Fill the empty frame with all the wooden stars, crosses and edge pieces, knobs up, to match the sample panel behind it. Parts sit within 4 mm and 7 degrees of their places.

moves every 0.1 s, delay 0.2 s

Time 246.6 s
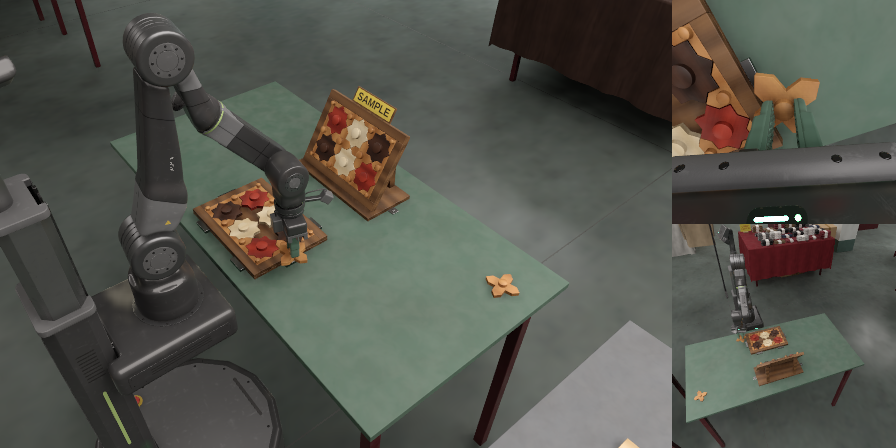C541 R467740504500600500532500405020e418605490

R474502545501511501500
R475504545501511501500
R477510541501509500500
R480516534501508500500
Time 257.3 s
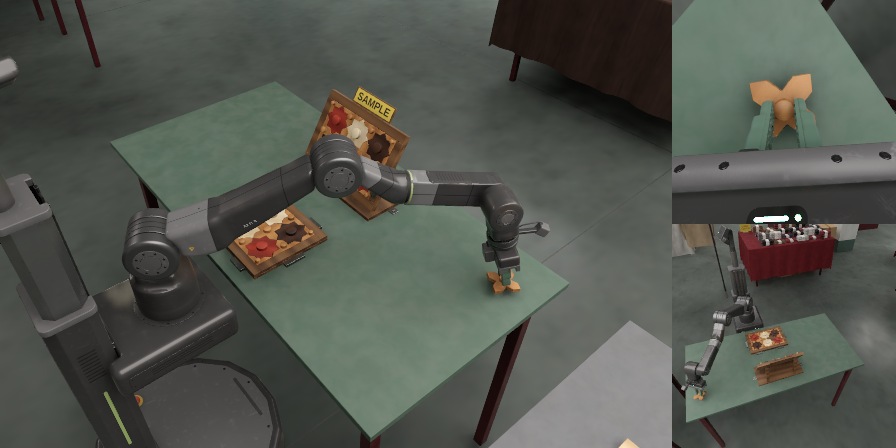C541 R597748489522597502507501400020e493663490

R451488520500502500500
R449496520500502501500
R448498521500502501500
R448498520500502500500
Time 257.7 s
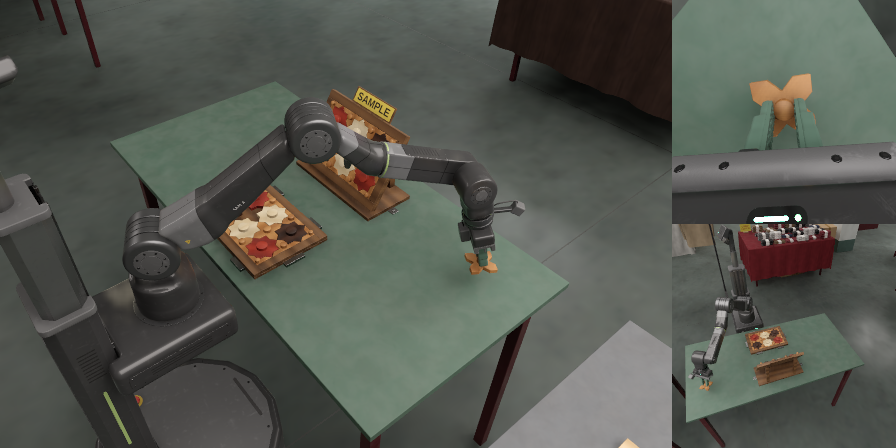C541 R575740497523597501504501400020e479642494

R448498520500502500500
R449499521500502501500
R449499521500503501500
R449499520
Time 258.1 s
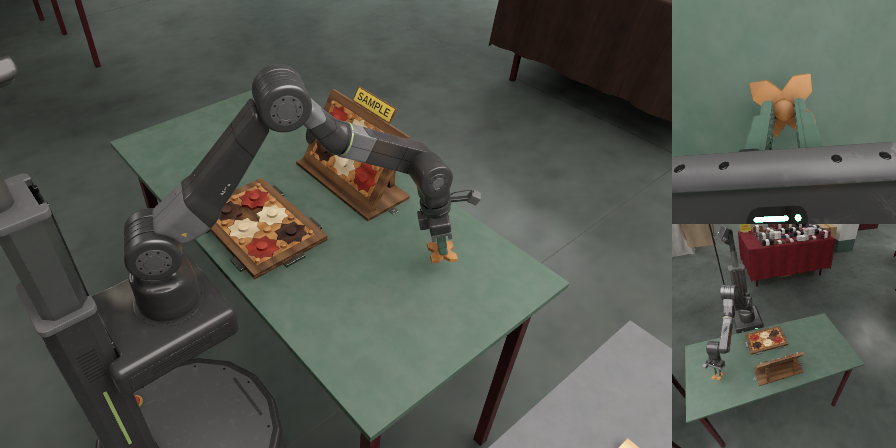C541 R556740505523597501501501400020e465629498

R449499520500502500500
R449499520500502500500
R449499520500502501500
R449499520500502501500
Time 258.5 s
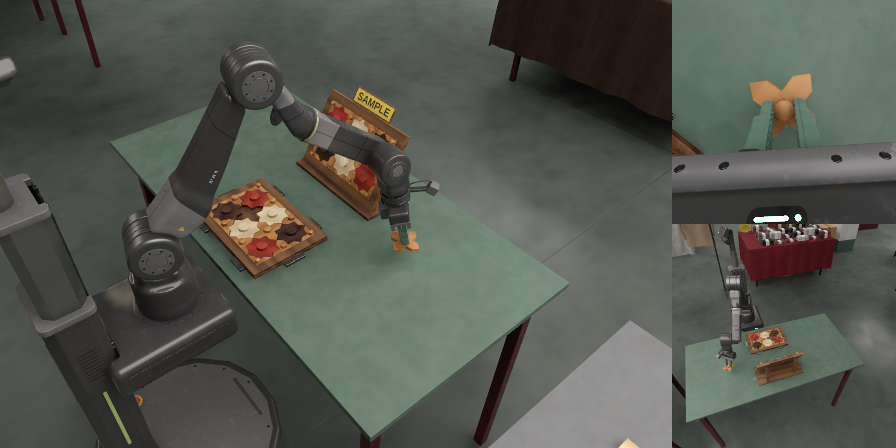C541 R531740514523597500497500400020e451620501

R449499520500502500500
R449500520500502500500
R449500520500502501500
R449499520500502501500
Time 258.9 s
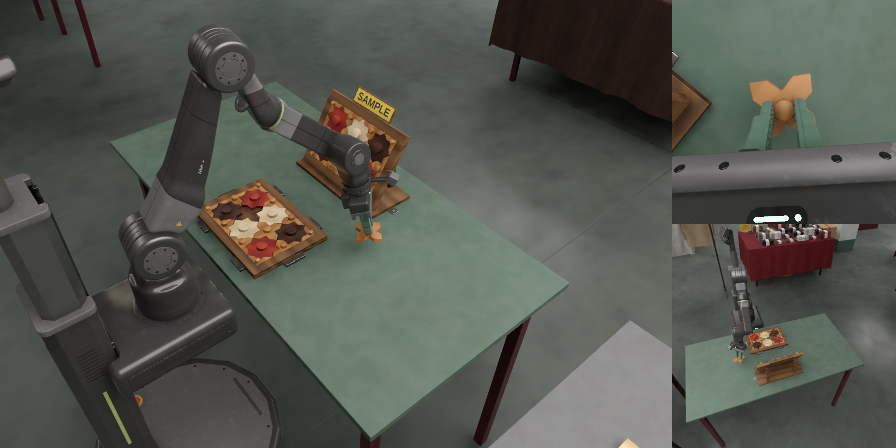C541 R511740522523597499494500400020e438614503

R449499520501502500500
R449500520501502500500
R449500520500502501500
R449499520500502501500
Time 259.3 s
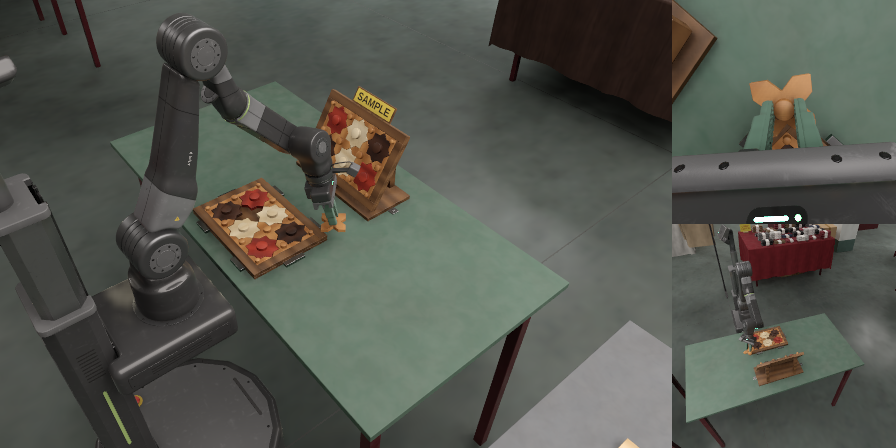C541 R489740531523597498491500400020e425610504

R450499520501502501500
R450500520501502501500
R449500520500503501500
R449501520
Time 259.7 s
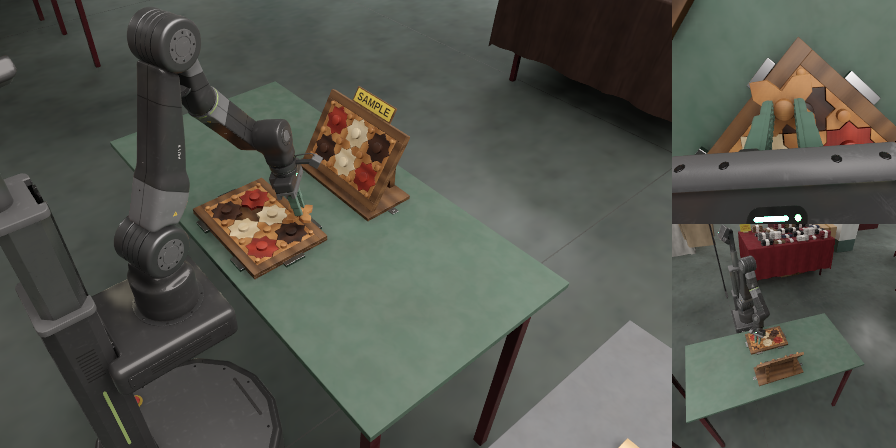C541 R467740539523597498488500401020e413607505

R451503520500502501500
R455509519500502501500
R461514516
R475517510501501501500
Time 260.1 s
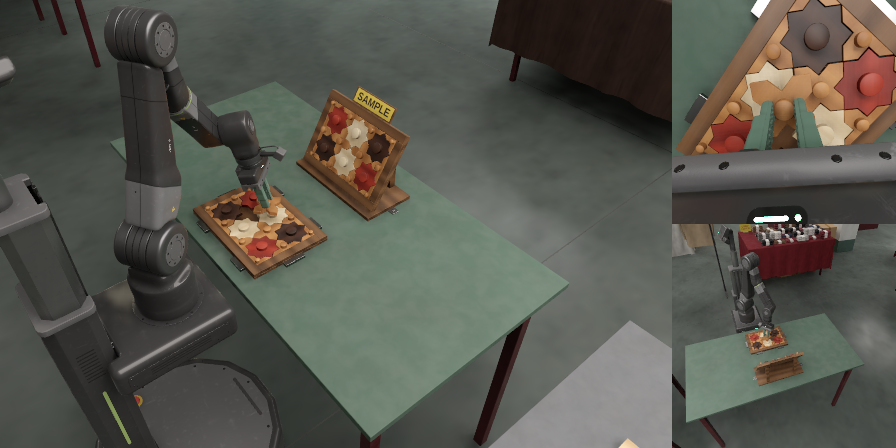C541 R445741547523597496484500401020e404607508

R489517504
R498512501
hold
hold
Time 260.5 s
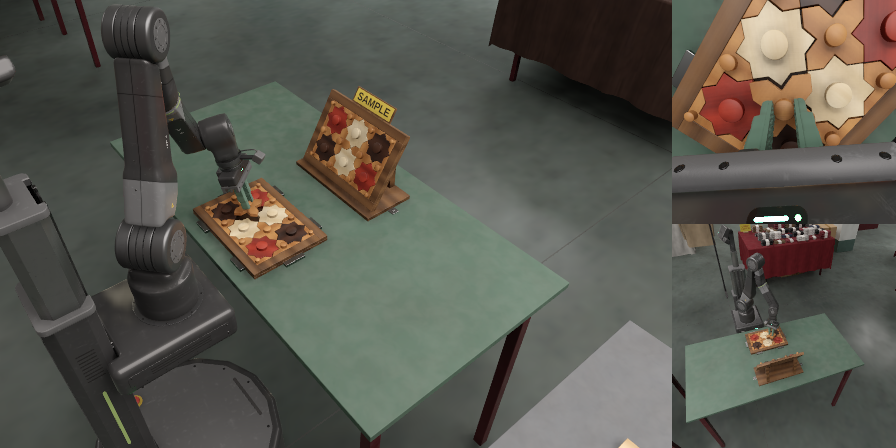C541 R436748551522598497483500401020e403610515

R500499500
hold
hold
R501500499
R502500499
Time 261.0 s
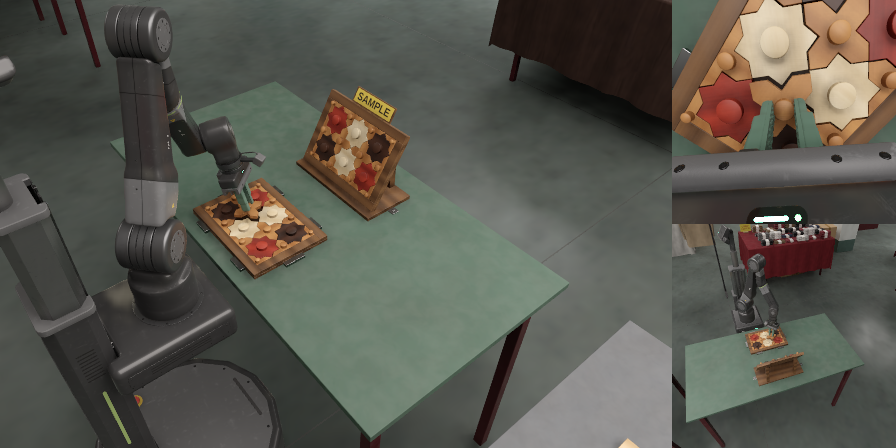C541 R436748551522598497483501401020e403610516

hold
hold
R500500499
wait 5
R500501499
R500503500
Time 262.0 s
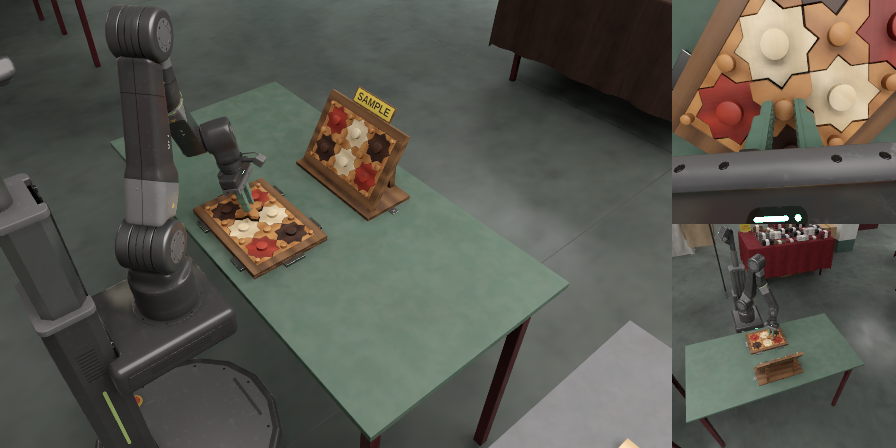C541 R436749551522598497483501401020e403610516

R500506500500501500500
R500507499
R500506499500500500500
R500504499
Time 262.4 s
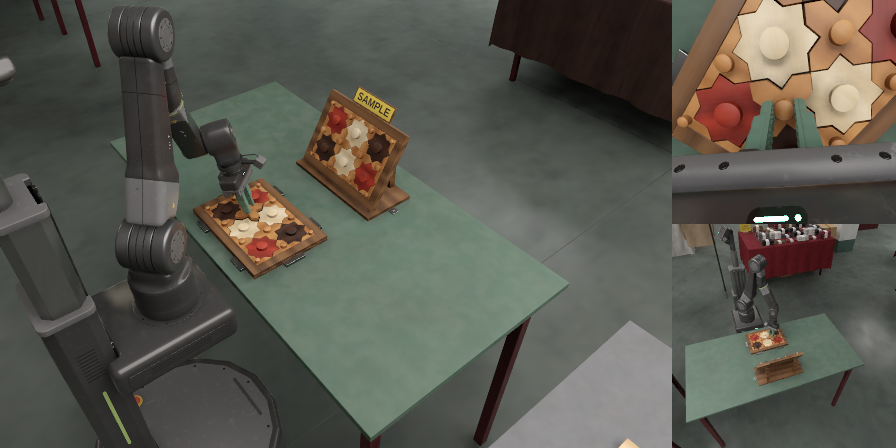C541 R436751551522598496482500402020e403611519

R500504499
R500503499500500500512
hold
R500500499
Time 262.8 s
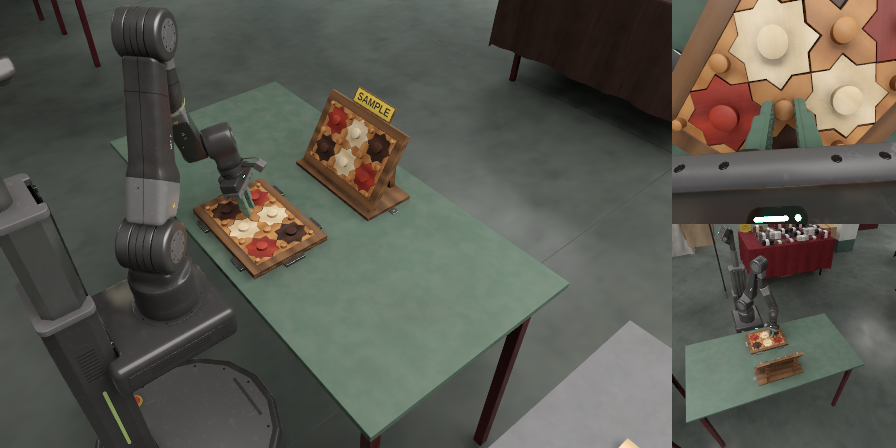C541 R436753551522598496482500402020e404612521

hold
hold
hold
R499488499501500501500
R499474498501500503540
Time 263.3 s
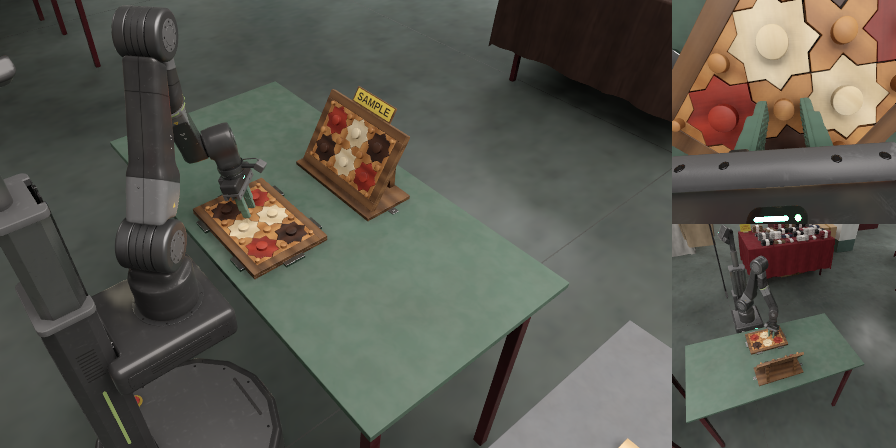C541 R436752551522598496482500402032e404612521

R497462496501500505540
R495455493501500506540
R492452487501500507540
R489453481501500508540
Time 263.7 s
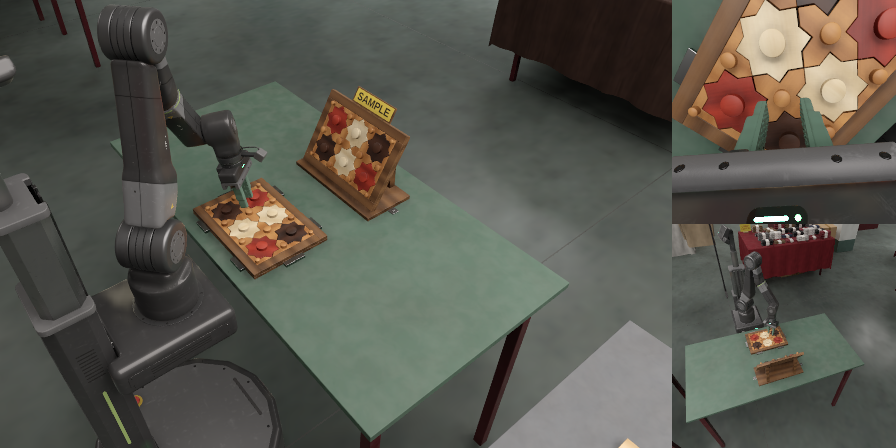C541 R434735549514599498482501402060e401605502

R486459477501500508540
R485467475501500508500
R488477479500500506500
R492486484499500504500
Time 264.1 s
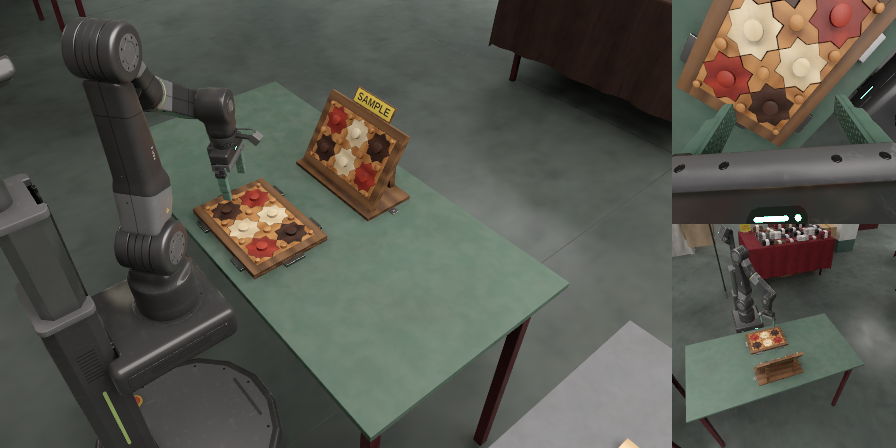C541 R429719539503600501482501402110e397602476

R496494491
hold
hold
hold
